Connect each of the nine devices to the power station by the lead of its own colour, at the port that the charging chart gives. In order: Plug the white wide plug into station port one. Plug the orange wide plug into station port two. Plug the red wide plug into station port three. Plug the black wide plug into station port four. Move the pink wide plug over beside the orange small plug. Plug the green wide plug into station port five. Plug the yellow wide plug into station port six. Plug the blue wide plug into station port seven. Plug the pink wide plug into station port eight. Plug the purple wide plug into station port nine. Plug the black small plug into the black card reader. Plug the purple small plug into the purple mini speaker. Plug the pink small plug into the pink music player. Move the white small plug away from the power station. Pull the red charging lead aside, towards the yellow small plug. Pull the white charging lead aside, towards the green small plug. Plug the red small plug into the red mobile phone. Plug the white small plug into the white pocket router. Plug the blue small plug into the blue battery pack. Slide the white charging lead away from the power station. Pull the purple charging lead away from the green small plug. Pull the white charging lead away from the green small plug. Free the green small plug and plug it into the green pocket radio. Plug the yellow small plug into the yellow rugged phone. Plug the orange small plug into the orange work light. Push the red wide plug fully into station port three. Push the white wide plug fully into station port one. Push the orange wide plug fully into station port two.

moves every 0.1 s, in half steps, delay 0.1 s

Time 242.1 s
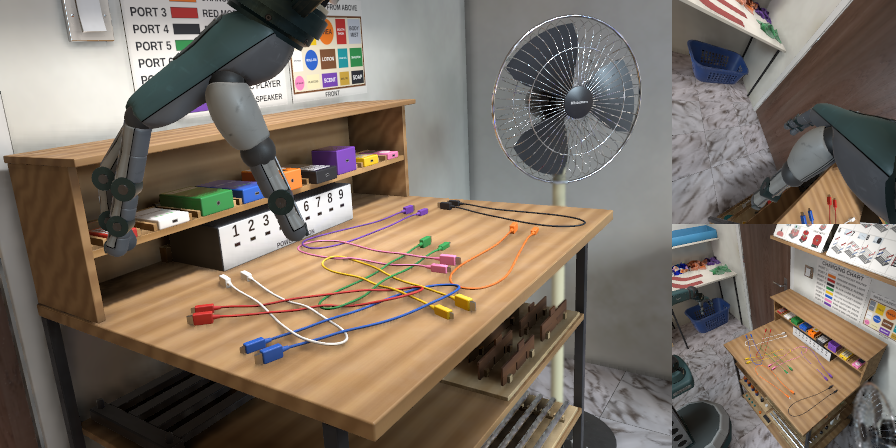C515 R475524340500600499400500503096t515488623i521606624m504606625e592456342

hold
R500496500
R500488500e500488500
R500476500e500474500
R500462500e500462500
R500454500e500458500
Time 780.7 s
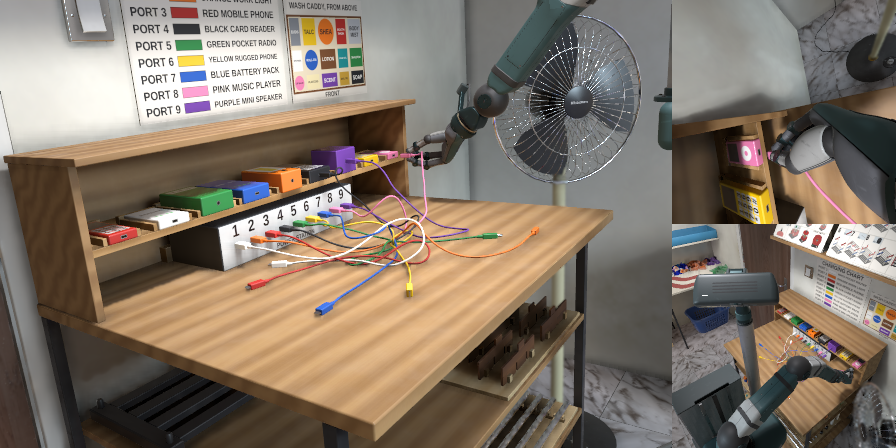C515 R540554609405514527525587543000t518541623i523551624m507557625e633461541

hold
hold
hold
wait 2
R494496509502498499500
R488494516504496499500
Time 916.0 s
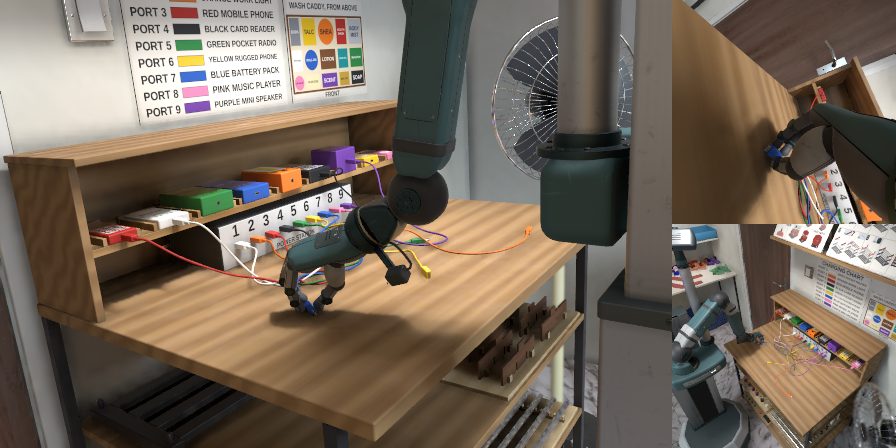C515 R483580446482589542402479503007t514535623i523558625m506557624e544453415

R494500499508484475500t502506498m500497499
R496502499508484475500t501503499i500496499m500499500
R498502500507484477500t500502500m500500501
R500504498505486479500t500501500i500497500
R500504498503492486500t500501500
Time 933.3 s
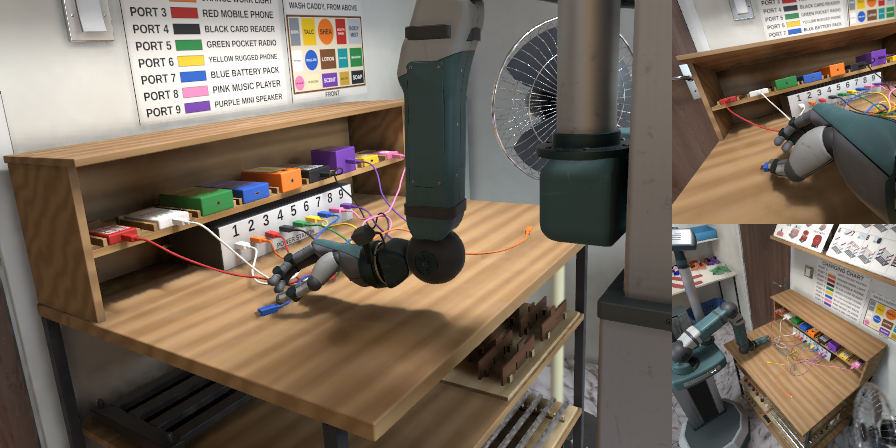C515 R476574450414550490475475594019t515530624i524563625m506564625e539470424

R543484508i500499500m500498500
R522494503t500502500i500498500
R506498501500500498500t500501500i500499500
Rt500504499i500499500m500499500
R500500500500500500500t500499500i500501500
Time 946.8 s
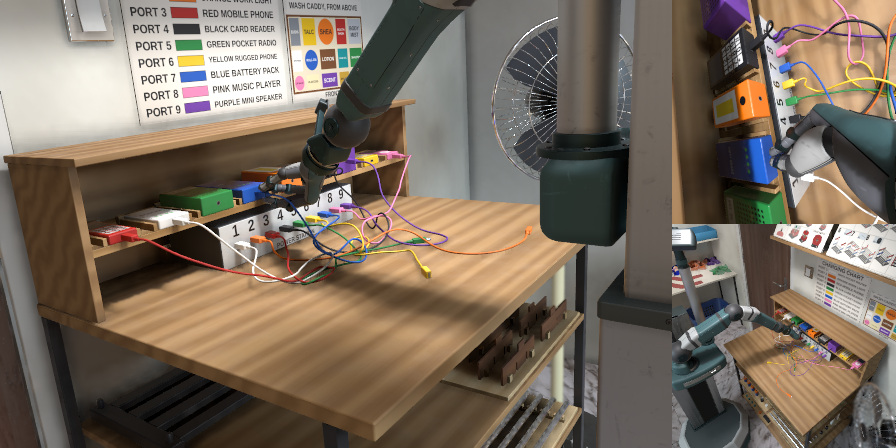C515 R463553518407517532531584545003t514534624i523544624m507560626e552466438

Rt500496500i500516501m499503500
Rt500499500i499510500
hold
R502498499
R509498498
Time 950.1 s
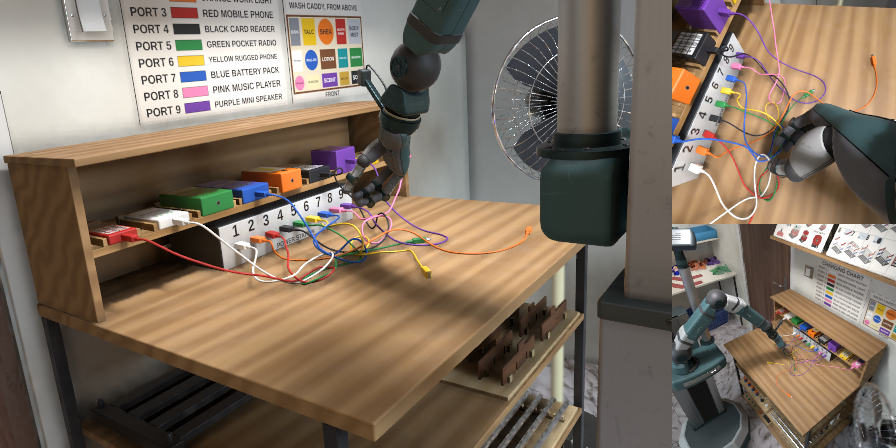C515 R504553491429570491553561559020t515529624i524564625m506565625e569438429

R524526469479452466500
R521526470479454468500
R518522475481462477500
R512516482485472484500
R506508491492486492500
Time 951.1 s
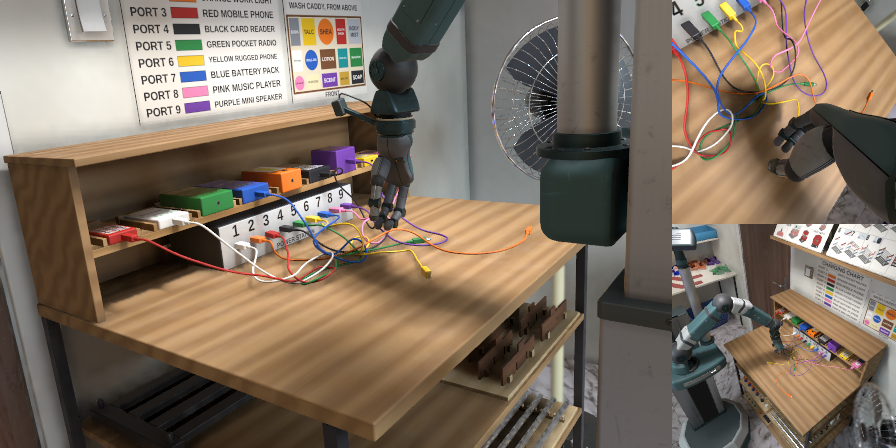C515 R512560481464580452543559568020t515529624i524564625m506565625e566444433

R489484502518458510500t500504500i500497500m500496500
R487484503524446512500t500504499i500498499m500498499
R485488503528440511500t500501501i500499501m500498501
R485492503531440509500t500504499i499498499m500498499
R485496501534440506500t500498500i500501500m500501500
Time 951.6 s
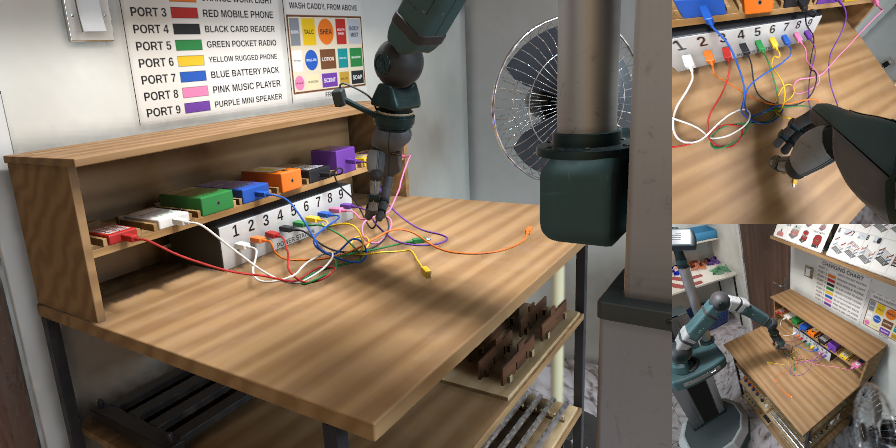C515 R509557482478587456502546589011t515534624i524560625m506560625e568440430

R485498501536440504500t500499500i500501500m500501500
R486502499536442502500t500498501i500501501m500501501
R484504498539444501500
R484506496539444499500i500499500
R486508497542446497500
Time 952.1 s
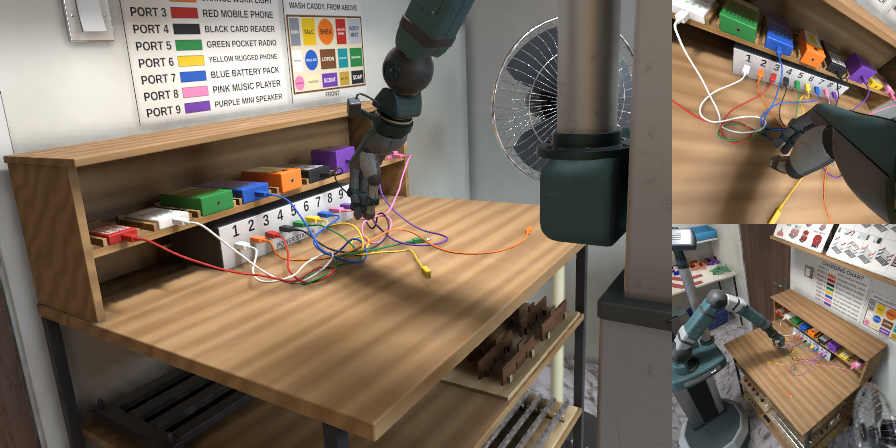C515 R506558484494598479453515587012t515533624i523561626m506561626e567438427

R486512497544448496500
R486514497545450494500
R487518495547450492500
R487522495549452493500
R489526495549454491500
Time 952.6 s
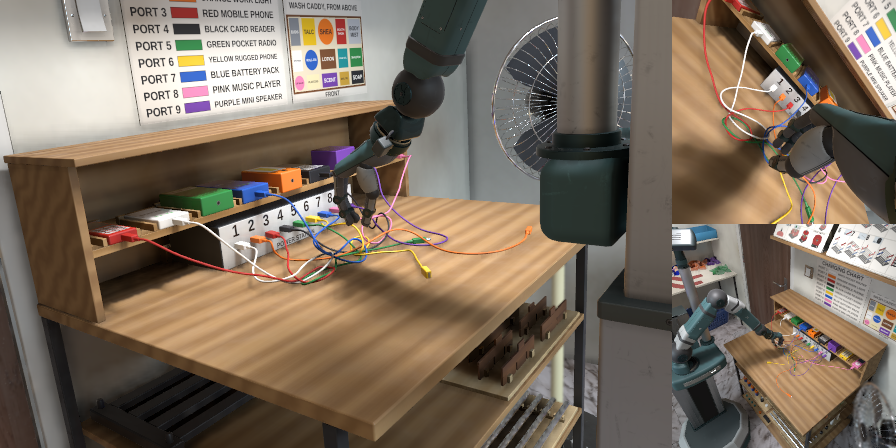C515 R503561485500599514420491560012t515533624i524560625m506561626e565439427

R489528495552456490500
R489536495552460490500
R489540495552464490500
R490544498539474493500
R490544500526484496500
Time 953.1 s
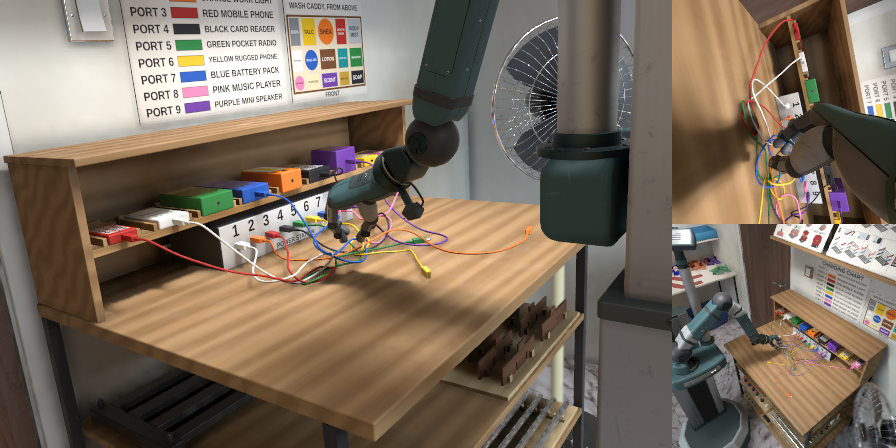C515 R500569485494580559403481516012t515533624i524560625m506561626e556450430

R487540503513492497500
R487536503504496499500
R484524507
R482516508
R484512508
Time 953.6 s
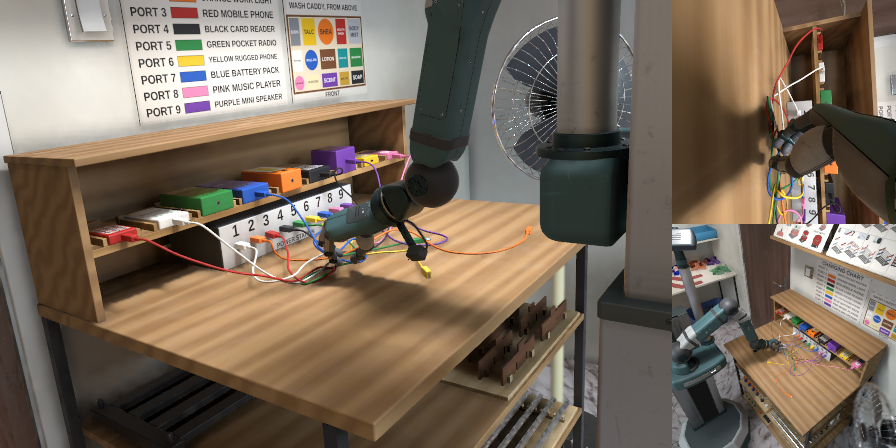C515 R496578487492575565402482509012t515533624i524560625m506561626e552459433

R488512506
R493512503
R496510499t500505500i500495500m500494500
R500506498501502504500
R502506499500502508500t500505500m500494500
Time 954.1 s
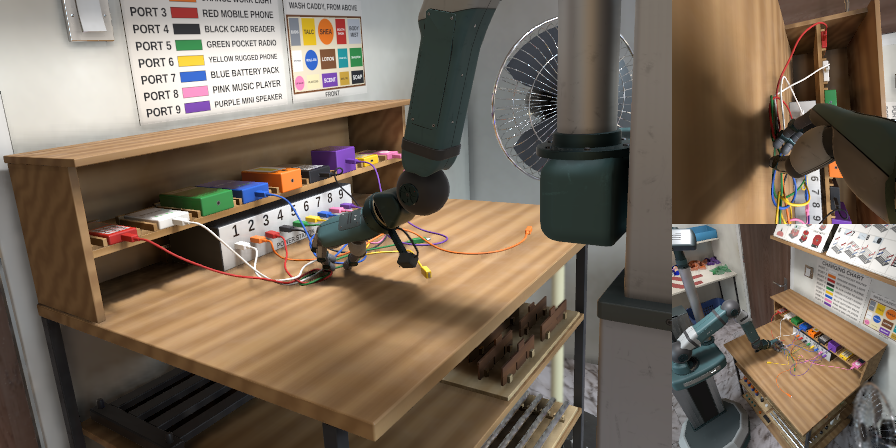C515 R494580488491575565402481508010t515534625i523559625m506560626e551461434

R504508499500504508500t500505500i500494500m500494500
R507508497500504508500t500505500i500494500m500494500
Rt500505500i500493499m500494499
R504508499t500506500i500491498m500495499
hold
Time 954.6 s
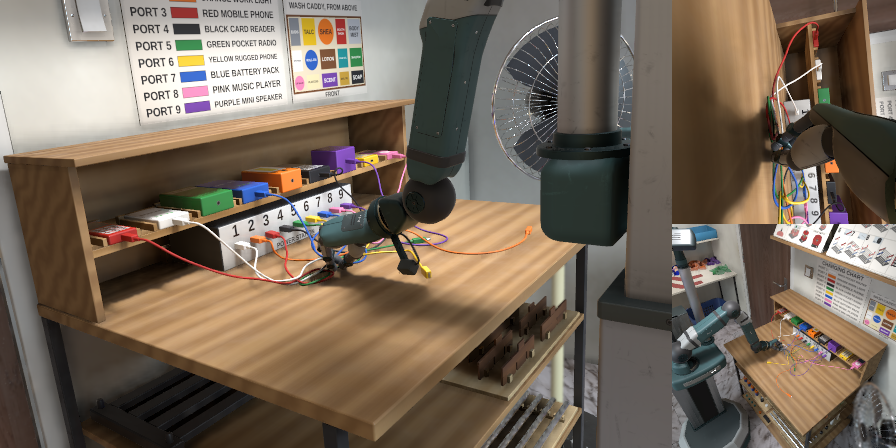C515 R494580488487574566404474511000t515541625i524555627m506550626e550463434

Rt500505498i499494498
Rt500511496i498491497m499493497
Rt501518494i497488496m499490495
Rt501519493i496487495m499489494
hold
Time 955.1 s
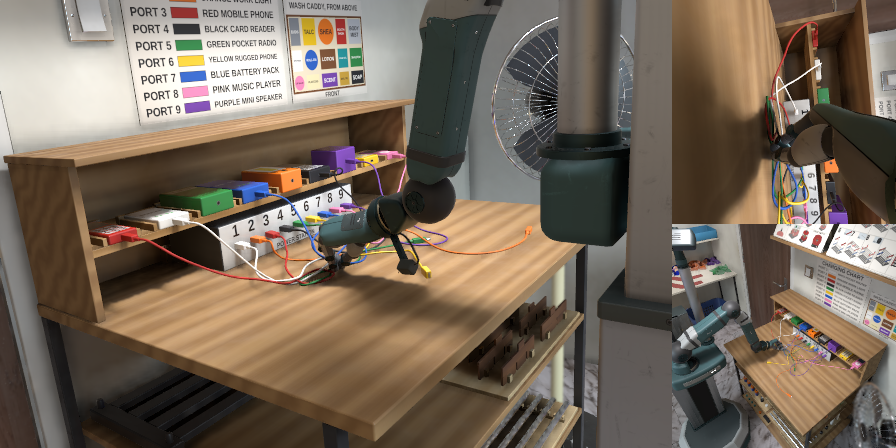C515 R493580488487574566404473511000t516544625i525551626m507549626e550463434

Rt500518493m497490495
hold
hold
hold
hold
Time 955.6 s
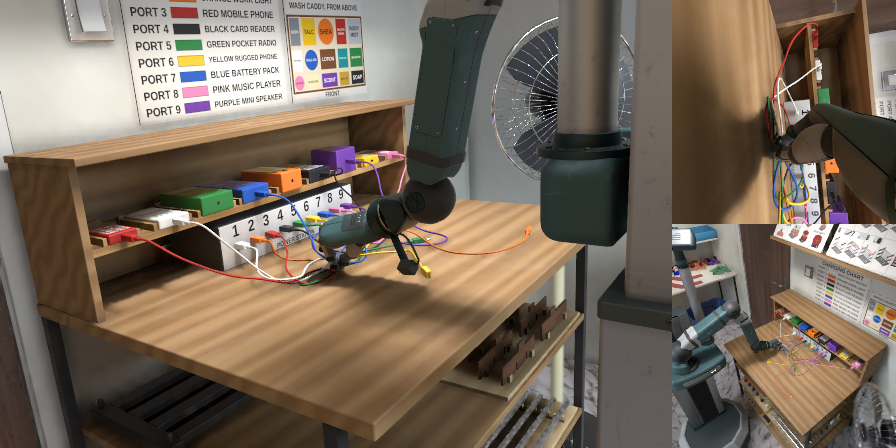C515 R494580488487574566404474511000t516545625i524552626m505548626e550463434

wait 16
R506506499
R509506496
R515504489
R521502480
R524502475500500500500
R523502472
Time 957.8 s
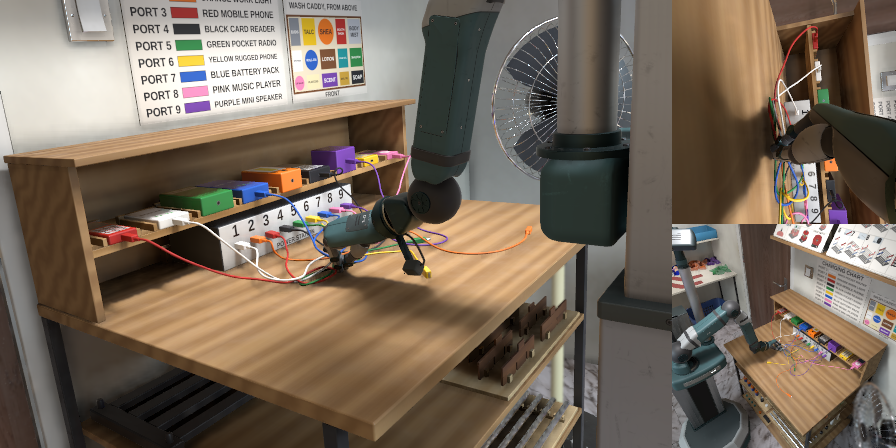C515 R496580486487574566404474511000t515545625i524551626m505548626e551462434

R523502471500498500500
R523502471
R520502476t500498499i500499499m501503499
R516502483t499497500i501500500
R508502492499500498500t499498499m500503500
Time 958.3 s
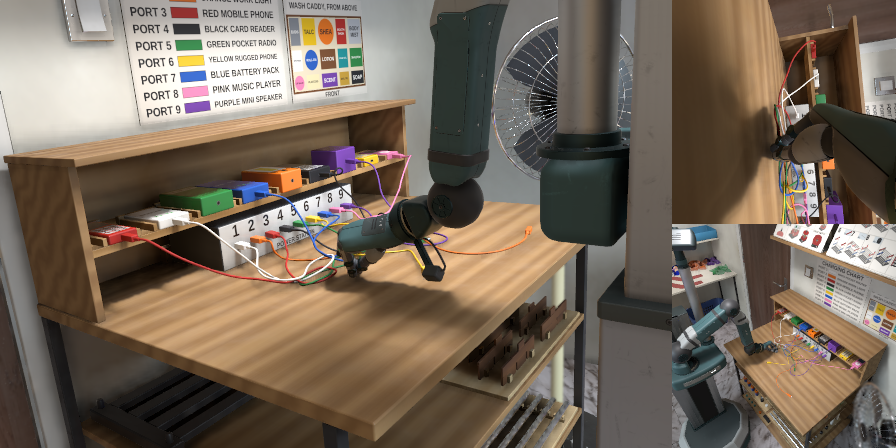C515 R502580478486574566404473509000t516544625i524552626m506549626e551460432

Rt499502499i500498499m500500499
R502504499
Rt500503499i499497499m500499500
Rt500503499m500498500
R502498499t500502499i499497499m500499500
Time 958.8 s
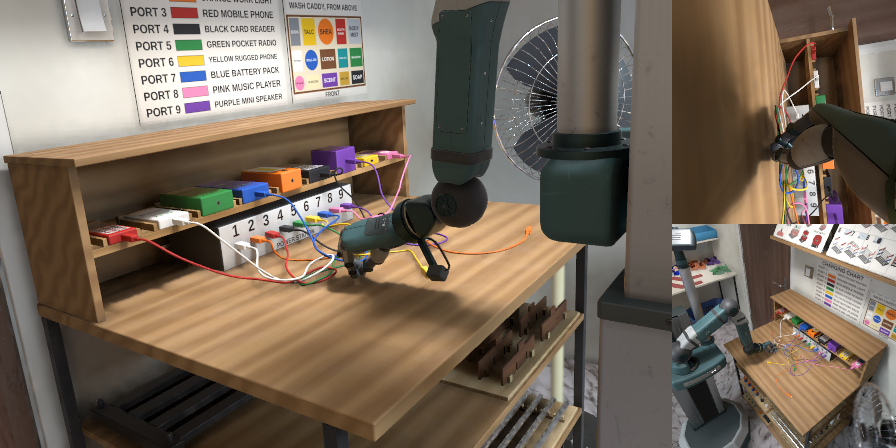C515 R502580478486574566404474509000t516544624i525552626m506551625e551459432

R502488499t499496500i500502500m500504500
R502476500t499489500i501509500m500511500
R502464500496502501500t499487500i500511500m500513501
R501462502489506504500m500510500
R503472503481512504500m500504500
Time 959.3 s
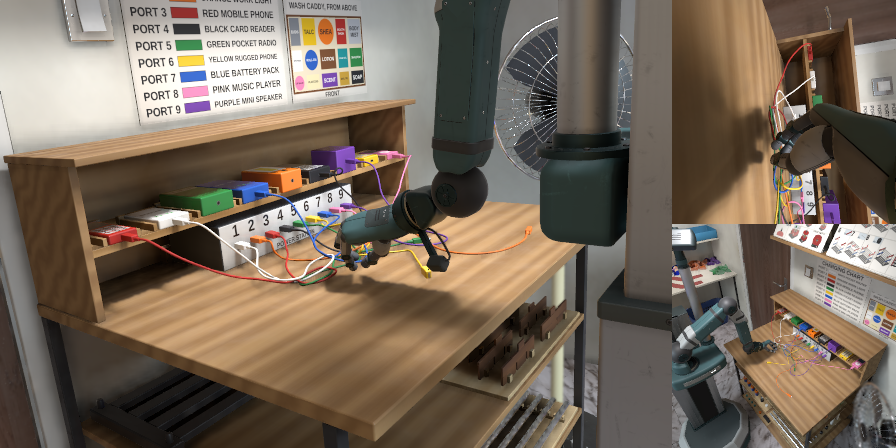C515 R502574478487575564404474511012t515533624i525560626m506561626e554453430

R503484505474516504500
R503490505470518505500
R504490507470518505500
R505490505470520505500
R505490505470520505500
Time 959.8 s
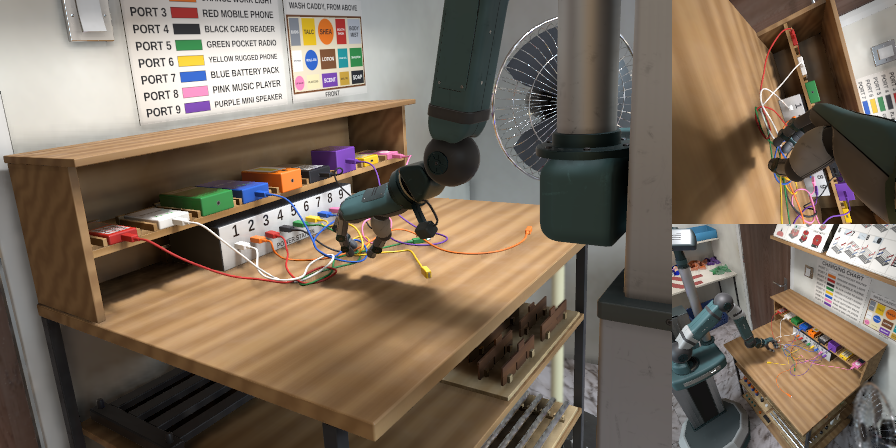C515 R503571478491587548408475529018t515530624i524563626m506563626e557448429

R505492505470520503500
R504492507472522504500
R504492507472522504500
R505492505472522504500
R505490505474524504500
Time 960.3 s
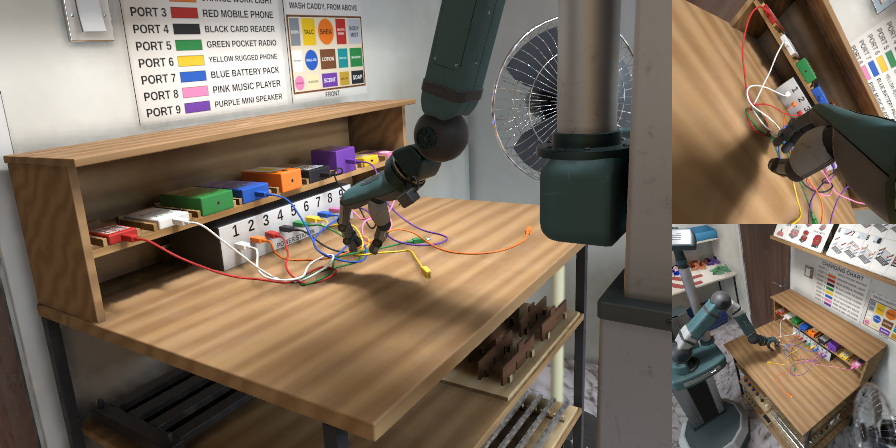C515 R505570479494597525416482552018t515530624i524563626m506563626e561444428

R505492505474524504500
R504492507475524502500
R504492507475526502500
R507492506475526502500
R507494506475526502500
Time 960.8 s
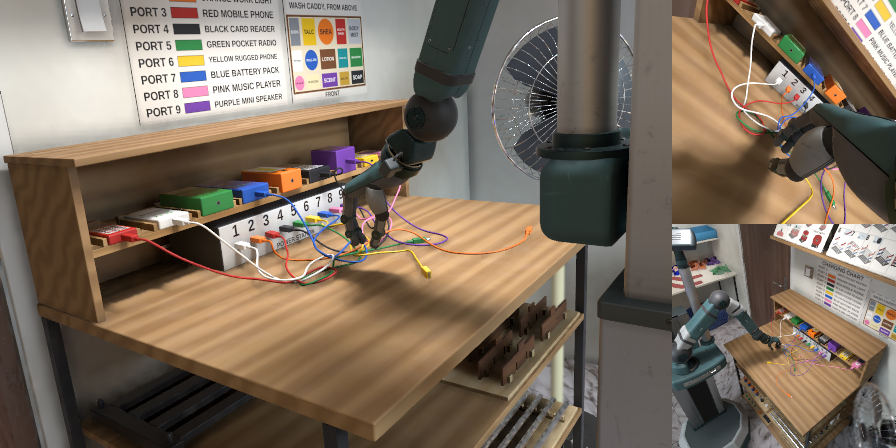C515 R506568479494600501432495574018t515530624i524563626m506563626e564441428

R507494506475526500500
R507494506477528501500
R507494506477528501500
R507494506477528501500
R505494505477528501500
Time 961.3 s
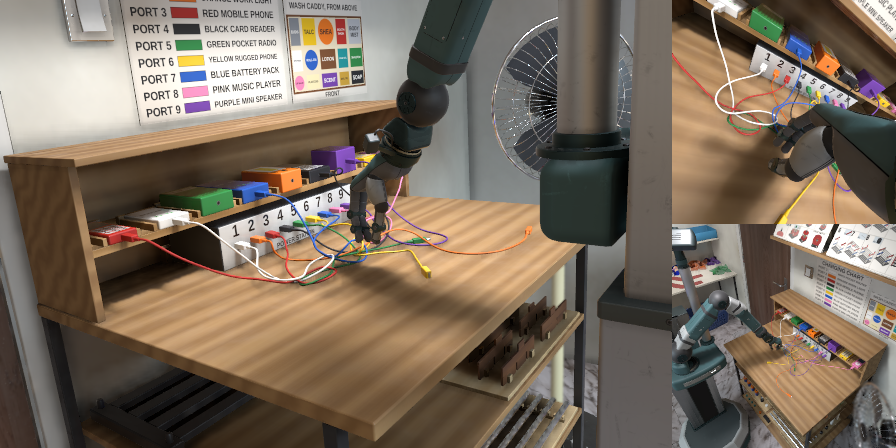C515 R507566480491598481453512587018t515530624i524563626m506563626e565441429

R507494506480528499500
R507494506480528499500
R507494504480530499500
R507494504480530497500
R507494504480530497500
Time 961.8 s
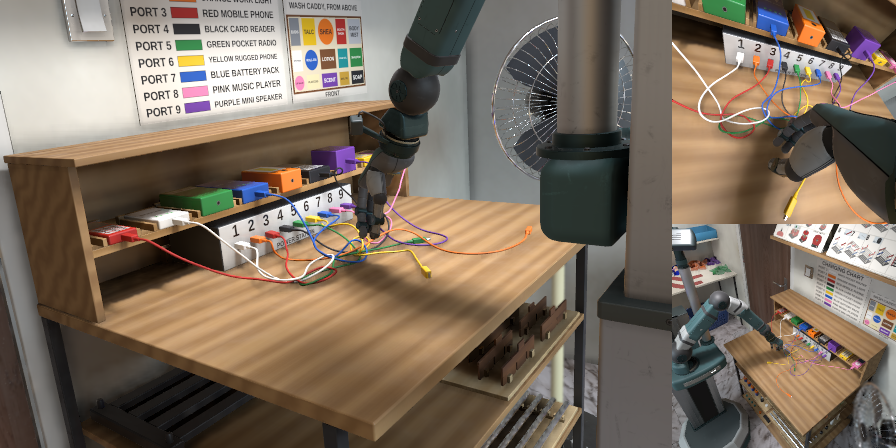C515 R508564480484593466477530593018t515530624i524563626m506563626e566441430

R507494506482530498500
R507494504482530496500
R507494504482530496500
R507494504482530496500
R507494504483530494500
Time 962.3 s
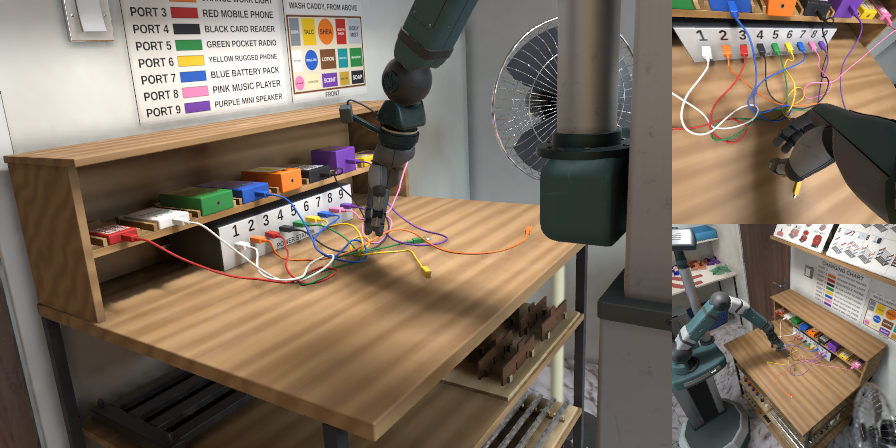C515 R510563481476587457504545589018t515530624i524563626m506563626e566442431

R505494503483530494500
R506494501485530494500
R506494501485530492500
R508494502485530492500
R505494503487528493500
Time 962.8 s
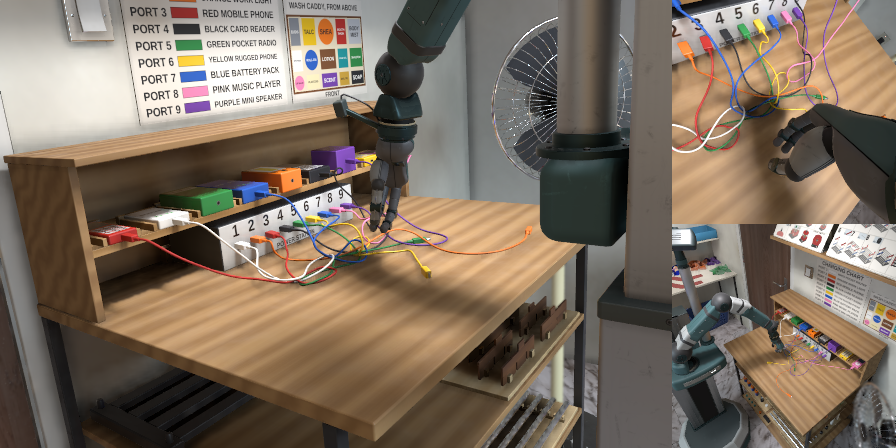C515 R511561481468582453530556577018t515530624i524563626m506563626e566443433

R504496501491522494500
R502496500495514497500
R502498499497506497500
hold
R500500500500500500500
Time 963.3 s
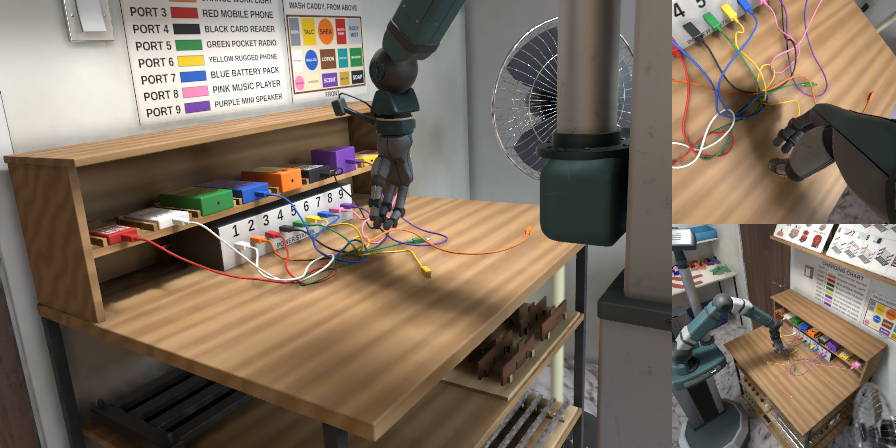C515 R512560481465580452543559568018t515530624i524563626m506563626e566444433

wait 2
Rt500499501i499502500
Rt500492502i499512502m500495496
Rt500477502i498527502m499481478
Rt501467500i496534499m500481462
Rt501467498i493531496m500487460
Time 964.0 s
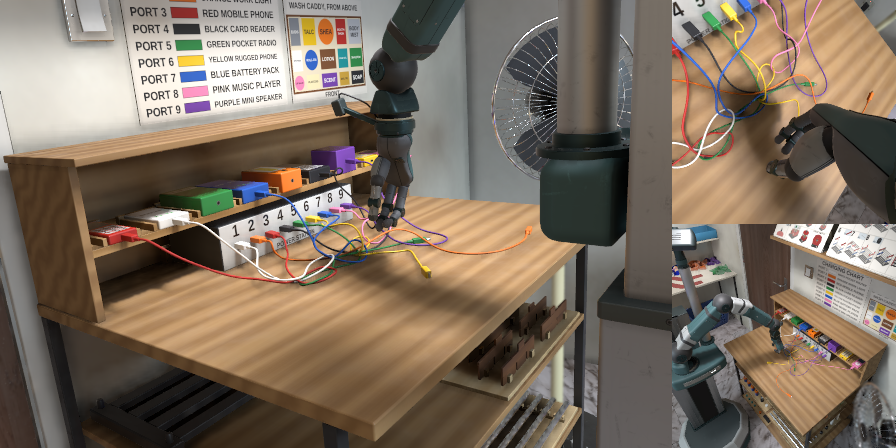C515 R512560482464580452543559568034t515517626i523581628m505550613e566444433

Rt501477497m501499472
Ri495508497m501500486
Rm500500493
hold
Rt499506501i499495501
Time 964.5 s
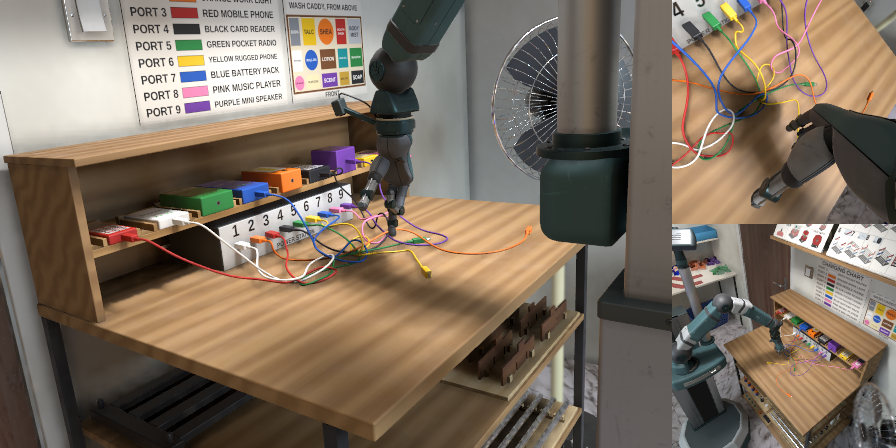C515 R512560482464580452543559568071t516488623i515605624m506543575e566444433

Rt499517501i500482502
Ri500482502
Rt500512500i500486500
Rt500512500i500489500
Rt500514500i500488500
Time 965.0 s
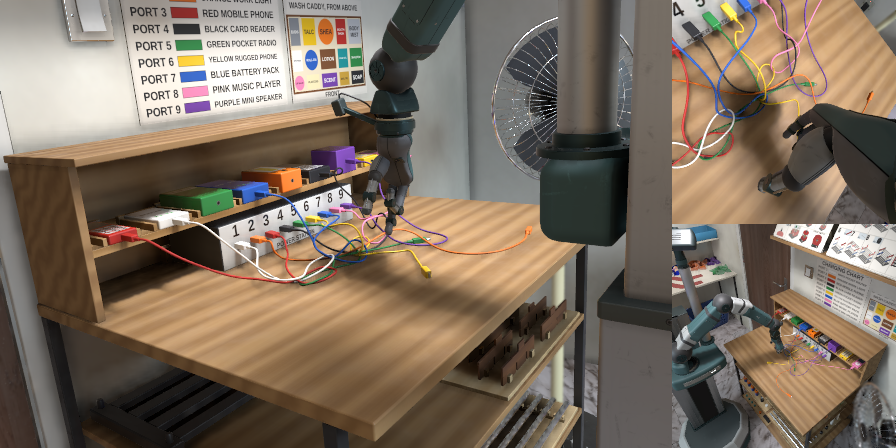C515 R512560482464580452543559568044t515505624i515586625m506543574e566444433

Rt500514500i500488500
Rt500511500i500488500
Rt500509500i500488500
Rt500508500i500488500
Rt500509500i500494500
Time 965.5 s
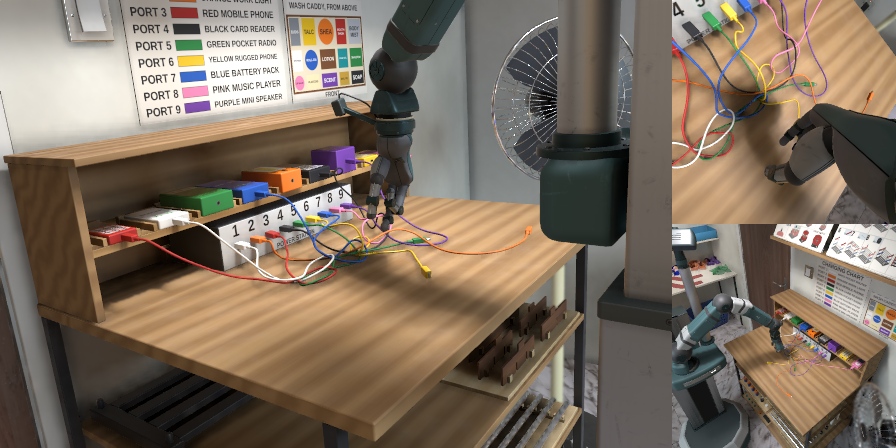C515 R512560482464580452543559568020t515522624i515570626m506543574e566444433

Rt500503500
Rt501504499i501493498m500500499
Rt500502500i500498500m500501500
Rt501505499i501494499m500500499
Rt500500501i500501501m500500501
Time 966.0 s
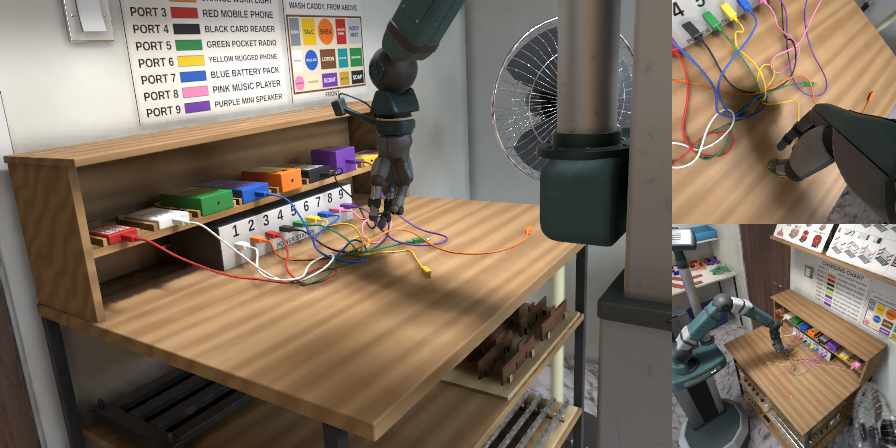C515 R512560482464580452543559568007t515530624i516560625m506543573e566444433

Rt500503499i500497499
Rt499500500i499502500
Rt500501500
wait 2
R498502501503488503500
R496504501507474504500
R494506501513460507500
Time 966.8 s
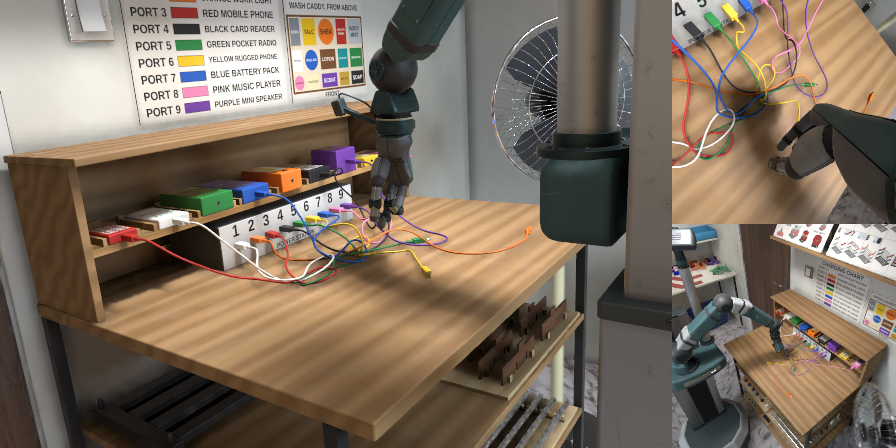C515 R511560482466581452538558572005t515532624i516560625m506543574e566444433

R489508502519448508500
R489508502522442509500
R487508501523442507500
R488508499523442505500
R488508499526442504500
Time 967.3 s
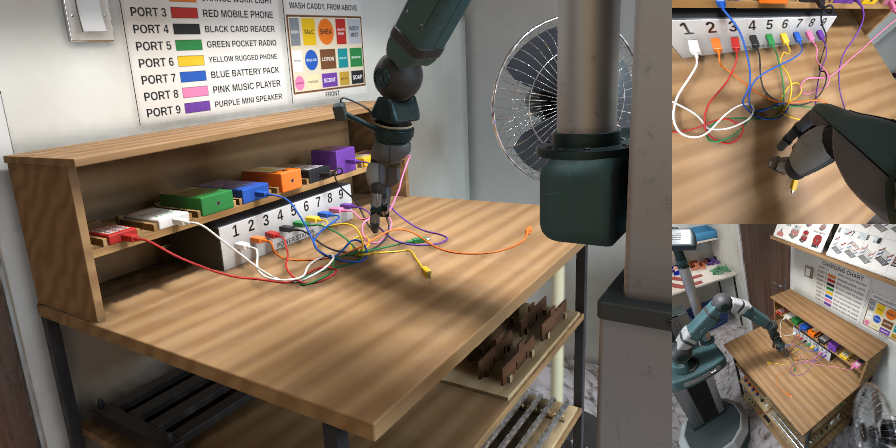C515 R509563482484588455495545589005t515532624i516560625m506543574e565443432

R490508500528442502500
R490508500529444501500
R488510497529444499500
R489510495531444497500
R489510493533444498500
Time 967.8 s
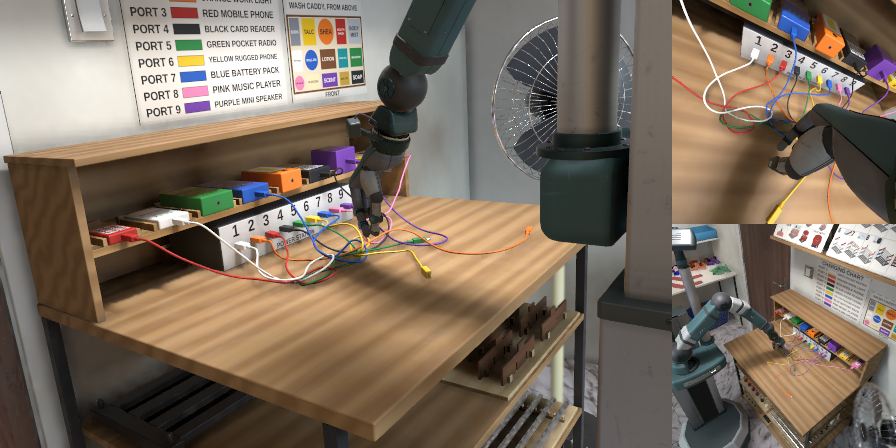C515 R507566483503597475449523583005t515532624i516560625m506543574e564443431

R489508495536446496500
R491510496536446494500
R491512494537448492500
R491512494539448493500
R491512494539450491500
